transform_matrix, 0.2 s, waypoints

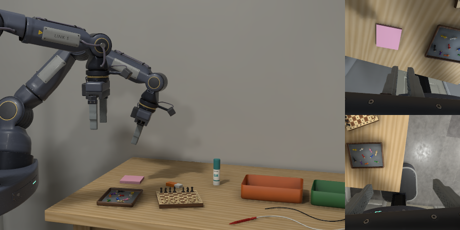R 436 -92 1088, 0 0 -100, 0 -100 0, 110. L 488 244 966, -35 -1 -94, 4 -100 -1, 16. Camera 787 -1585 1347, -9 98 -15, 100 9 0
right matrix: 1.000 0.000 -0.002 0.436 0.000 -1.000 -0.001 -0.092 -0.002 0.001 -1.000 1.088; gripper: 0.110
left matrix: 0.936 0.037 -0.350 0.488 0.037 -0.999 -0.006 0.244 -0.350 -0.007 -0.937 0.966; gripper: 0.016

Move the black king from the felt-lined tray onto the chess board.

right matrix: 1.000 0.000 -0.001 0.436 0.000 -1.000 0.000 -0.091 -0.001 0.000 -1.000 1.088
left matrix: 0.886 0.054 -0.461 0.494 0.048 -0.999 -0.024 0.202 -0.462 0.000 -0.887 0.939
